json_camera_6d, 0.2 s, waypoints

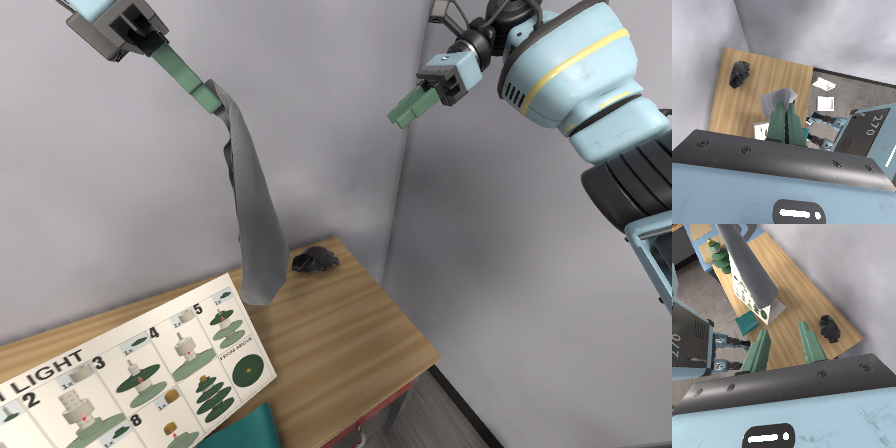R 117 -198 417, -75 59 31, -11 -57 82, 40. L -165 -160 290, 50 55 67, 44 50 -74, 2. Base. Head -6 34. Camera 1452, 0 -82 -57
{"right": {"position": [0.117, -0.198, 0.417], "rotation": [-0.657, -0.577, -0.485, -0.107, -0.566, 0.817], "gripper": 0.040}, "left": {"position": [-0.165, -0.160, 0.290], "rotation": [0.743, -0.670, -0.012, 0.443, 0.504, -0.742], "gripper": 0.002}, "base": [0.000, 0.000, 0.000], "head": [-0.099, 0.601]}

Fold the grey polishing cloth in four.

{"right": {"position": [0.117, -0.198, 0.417], "rotation": [-0.656, -0.578, -0.486, -0.107, -0.566, 0.817], "gripper": 0.040}, "left": {"position": [-0.165, -0.160, 0.290], "rotation": [0.743, -0.670, -0.012, 0.442, 0.504, -0.742], "gripper": 0.000}, "base": [0.000, 0.000, 0.000], "head": [-0.098, 0.601]}
